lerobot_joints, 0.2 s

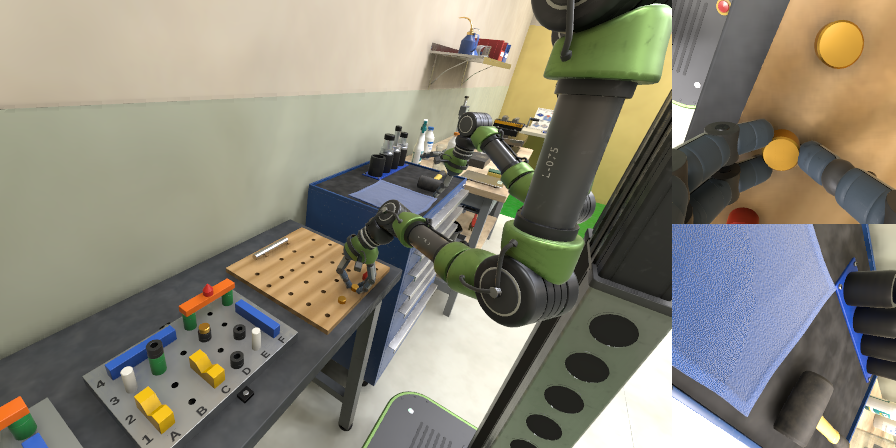R joints 30 -20 136 0 -108 0, 382 -396 1094, 65 -37 -67, 58 -34 74, 126, tips 0 -75 146, 12 74 147, -12 74 147. L joints -35 -14 99 -35 -64 -115, 380 82 882, 0 -1 -100, 94 34 0, 13, tips 0 16 145, 12 -14 146, -12 -13 146. Torso joints 802. Base. Camera 80 728 1439, 45 -76 -47, -82 -56 11
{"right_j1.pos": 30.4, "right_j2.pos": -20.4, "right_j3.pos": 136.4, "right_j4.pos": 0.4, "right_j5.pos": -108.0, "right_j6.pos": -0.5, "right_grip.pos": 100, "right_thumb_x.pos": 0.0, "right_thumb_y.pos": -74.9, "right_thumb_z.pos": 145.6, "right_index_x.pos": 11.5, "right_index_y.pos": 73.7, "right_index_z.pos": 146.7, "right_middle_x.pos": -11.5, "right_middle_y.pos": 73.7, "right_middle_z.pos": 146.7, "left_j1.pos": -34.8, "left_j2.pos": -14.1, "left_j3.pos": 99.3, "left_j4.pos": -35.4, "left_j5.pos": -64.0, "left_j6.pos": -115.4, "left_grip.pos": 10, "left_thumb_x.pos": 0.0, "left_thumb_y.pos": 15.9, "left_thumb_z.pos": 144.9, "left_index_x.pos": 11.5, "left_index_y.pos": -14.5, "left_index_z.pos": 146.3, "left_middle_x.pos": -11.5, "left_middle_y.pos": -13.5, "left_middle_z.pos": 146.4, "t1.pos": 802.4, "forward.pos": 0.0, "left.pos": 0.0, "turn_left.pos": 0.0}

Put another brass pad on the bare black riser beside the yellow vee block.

{"right_j1.pos": 30.5, "right_j2.pos": -20.4, "right_j3.pos": 136.4, "right_j4.pos": 0.4, "right_j5.pos": -107.9, "right_j6.pos": -0.5, "right_grip.pos": 100, "right_thumb_x.pos": 0.0, "right_thumb_y.pos": -74.8, "right_thumb_z.pos": 145.6, "right_index_x.pos": 11.5, "right_index_y.pos": 73.6, "right_index_z.pos": 146.8, "right_middle_x.pos": -11.5, "right_middle_y.pos": 73.6, "right_middle_z.pos": 146.8, "left_j1.pos": -34.8, "left_j2.pos": -14.6, "left_j3.pos": 102.8, "left_j4.pos": -34.5, "left_j5.pos": -66.5, "left_j6.pos": -117.3, "left_grip.pos": 0, "left_thumb_x.pos": 0.0, "left_thumb_y.pos": 6.3, "left_thumb_z.pos": 141.6, "left_index_x.pos": 11.5, "left_index_y.pos": -7.0, "left_index_z.pos": 143.6, "left_middle_x.pos": -11.5, "left_middle_y.pos": -7.6, "left_middle_z.pos": 144.2, "t1.pos": 802.4, "forward.pos": 0.2, "left.pos": 0.0, "turn_left.pos": 0.0}
